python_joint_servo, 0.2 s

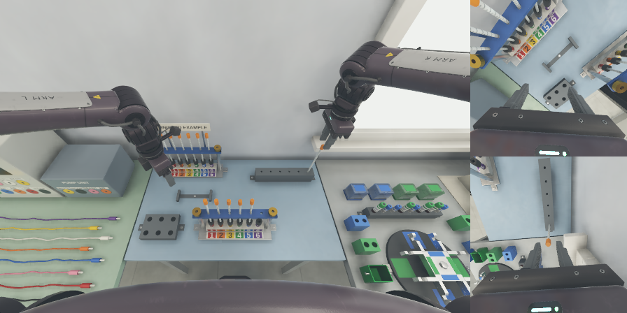R joints 114 38 -132 77 -68 24 36, 573 -315 1099, 0 0 -100, 100 0 0, 31. L joints 110 45 -127 103 -64 8 -83, 476 239 1042, 0 0 -100, -75 -66 0, 80. Torso joints 880. Base. Head 0 52. Camera 132 0 1584, 61 0 -79, 0 -100 0
right.servo_j([1.988, 0.665, -2.299, 1.342, -1.190, 0.415, 0.637])
right.gripper.move(0.031)
left.servo_j([1.917, 0.777, -2.223, 1.799, -1.125, 0.148, -1.446])
left.gripper.move(0.080)
torso.move(0.880)
base.move(0.000, 0.000, 0.000)
head.move(0.000, 0.907)

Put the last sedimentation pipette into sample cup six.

right.servo_j([1.922, 0.683, -2.243, 1.331, -1.197, 0.363, 0.623])
left.servo_j([1.914, 0.776, -2.223, 1.797, -1.123, 0.147, -1.446])
torso.move(0.881)
